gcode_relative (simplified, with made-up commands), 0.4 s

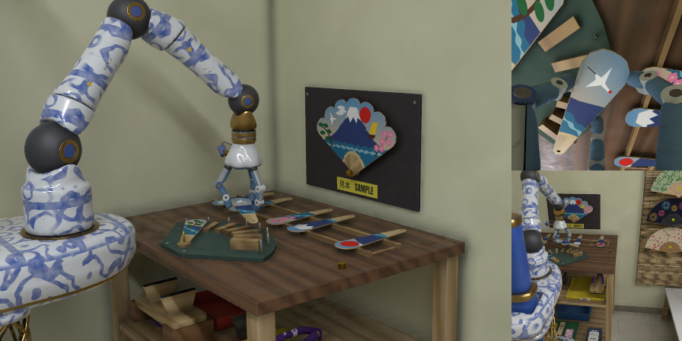R 517 -9 79, -1 4 -100, 89 -45 -3, 72, tips 0 -38 147, 40 25 147, -40 24 147. Base. Camera -391 -1358 473, 56 80 -19, 82 -58 -3

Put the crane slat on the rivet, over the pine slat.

G91 G1 X-25.1 Y39.5 Z-10.0 A-0.2 B1.5 C-28.6 S68.0
